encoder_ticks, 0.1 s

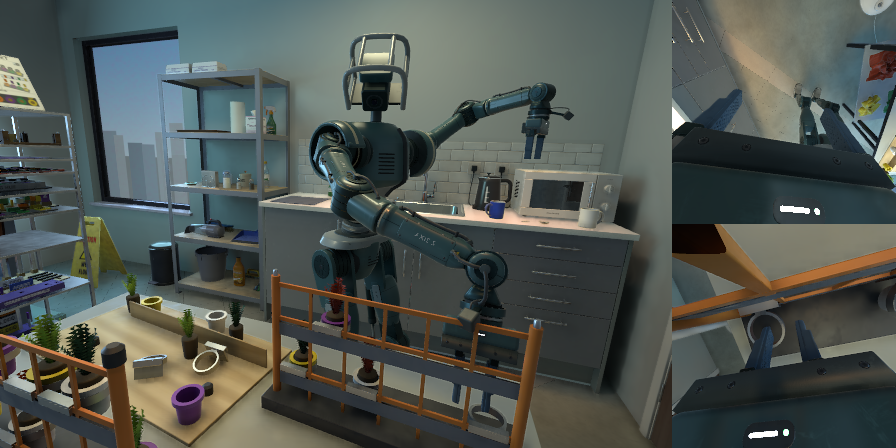R joints 68 37 -83 45 63 -71 83, 599 -442 99, 10 -30 -95, -94 -35 1, 33. L joints -21 124 33 90 122 -97 18, 419 405 485, 0 0 -100, 0 -100 0, 110. Torso joints 484. Base. Camera 759 -928 482, -68 70 -22, 71 70 3
2824,2471,1102,2561,2766,1245,2996,33,1810,3464,2423,3067,3437,944,2250,110,484,0,0,2048

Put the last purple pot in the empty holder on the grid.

2842,2555,1071,2726,2771,1208,3079,65,1811,3464,2424,3066,3438,942,2250,110,483,0,0,2048
